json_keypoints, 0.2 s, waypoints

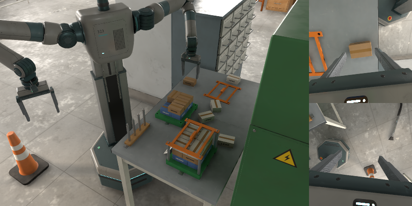R 382 -465 283, 0 0 -100, 0 -100 0, 128. L 143 532 73, 0 0 -100, -83 -55 0, 99. Base. Camera 1507 -358 1070, -73 32 -61, 43 90 -4
{"right": {"points": [381.9, -465.0, 403.0, 381.5, -390.8, 283.2, 381.6, -538.8, 282.9]}, "left": {"points": [142.9, 531.8, 193.2, 93.1, 499.2, 73.2, 192.2, 565.1, 73.2]}, "base": [0.0, 0.0, 0.000]}

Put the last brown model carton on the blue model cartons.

{"right": {"points": [381.9, -465.2, 402.8, 381.7, -391.0, 283.0, 381.8, -539.0, 282.7]}, "left": {"points": [143.4, 530.3, 190.7, 93.1, 498.6, 70.7, 191.9, 564.9, 70.7]}, "base": [0.0, 0.1, 0.000]}
